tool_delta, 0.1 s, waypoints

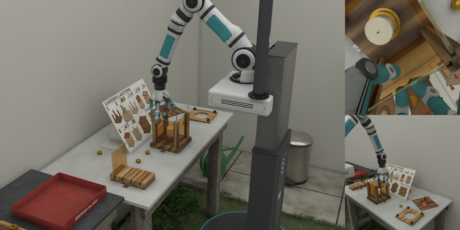R -70 912 2056, 0 100 -1, -89 0 46, 19, tips 0 -17 146, 105 -34 136, 11 14 147, -11 14 146, -106 -34 135. Base. Camera 1073, 0 41 91, 100 1 0

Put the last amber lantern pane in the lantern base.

R501500464500500499499t500499500i506498495m499500500r500501501l494498495 B500500500
